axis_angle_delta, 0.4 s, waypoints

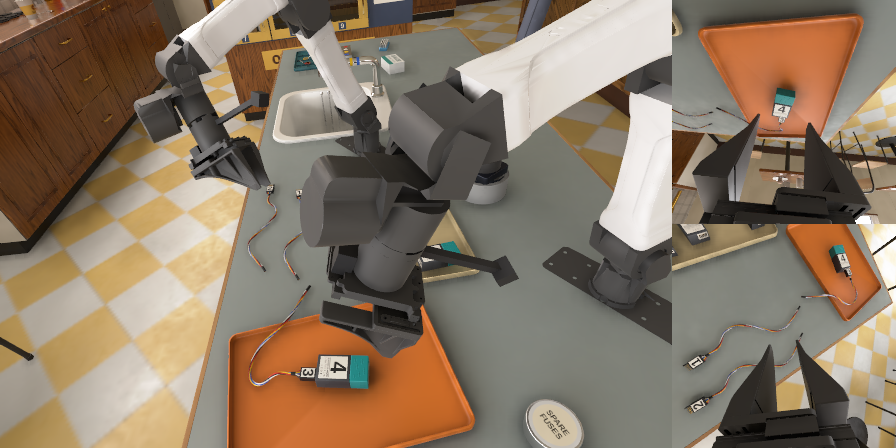R 394 -176 959, -2 62 -78, 72 55 42, 31. L 411 191 942, 29 -23 -93, 64 77 1, 60. Camera 579 402 1341, -37 -66 -65, -81 57 -12

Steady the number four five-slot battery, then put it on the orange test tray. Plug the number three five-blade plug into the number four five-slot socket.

done
